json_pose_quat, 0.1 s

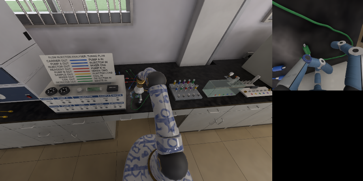R 594 83 14, -15 15 -98, -68 70 21, 68, tips 0 28 101, 42 24 143, -42 25 143. Base. Head -5 47. Camera 20 144 749, 68 -6 -73, -9 -100 0
{"arm": {"position": [0.594, 0.083, 0.014], "rotation": [0.043, 0.376, -0.921, -0.097], "gripper": 0.068, "thumb": [0.000, 0.028, 0.101], "index": [0.042, 0.024, 0.143], "middle": [-0.042, 0.025, 0.143]}, "base": [0.000, 0.000, 0.000], "head": [-0.086, 0.821]}

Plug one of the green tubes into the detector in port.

{"arm": {"gripper": 0.076, "thumb": [0.000, 0.028, 0.103], "index": [0.048, 0.028, 0.146], "middle": [-0.047, 0.028, 0.146]}}
